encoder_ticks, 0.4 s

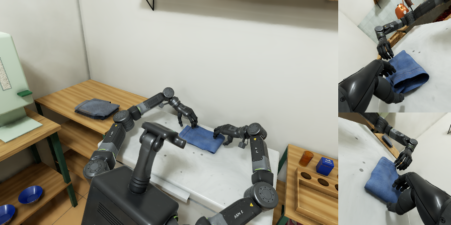R joints 119 27 -72 55 -53 73 115, 698 -78 900, 19 33 -93, -3 94 33, 46, tips 15 17 124, 21 77 125, 4 78 125, -13 78 122, -28 80 109. L joints 123 31 -78 52 134 -81 -62, 683 132 908, 7 -29 -95, -4 95 -30, 66, tips 15 -7 125, 21 -87 125, 4 -87 125, -13 -88 122, -27 -90 109. Torso joints 65. Base. Camera -181 -325 1577, 70 49 -52, 60 -80 7
3397,2358,1227,2679,1449,2884,3361,46,15,17,124,21,77,125,4,78,125,-13,78,122,-28,80,109,3447,2400,1160,2640,3567,1127,1337,66,15,-7,125,21,-87,125,4,-87,125,-13,-88,122,-27,-90,109,65,0,0,2048

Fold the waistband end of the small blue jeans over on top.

3395,2358,1227,2678,1449,2883,3359,46,15,16,124,21,77,125,4,78,125,-13,78,122,-28,80,109,3470,2459,1122,2763,3549,1235,1459,40,15,-18,125,21,-71,125,4,-72,125,-13,-73,122,-27,-73,109,66,0,0,2048
